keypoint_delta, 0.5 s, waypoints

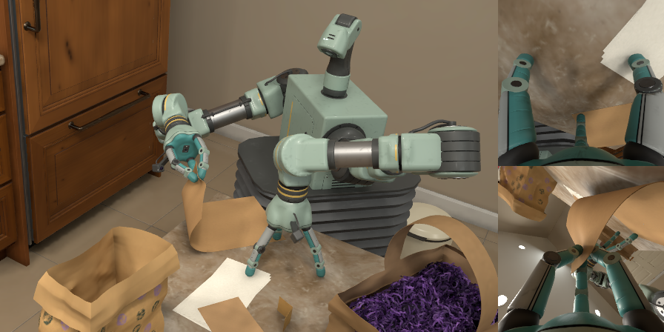R -41 695 1163, 35 20 -92, 92 10 37, 0, tips 0 -5 147, 2 5 144, -7 6 147. L 153 787 1023, 1 100 -3, -81 0 -58, 142, tips 0 82 147, 72 -41 147, -71 -41 146. Camera 1711, 5 49 87, 99 -11 0

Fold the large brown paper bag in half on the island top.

R552503525454486482521548520t500533475i470478468m536477464 L500504501508497500495500490t500500500i500500500m510504504
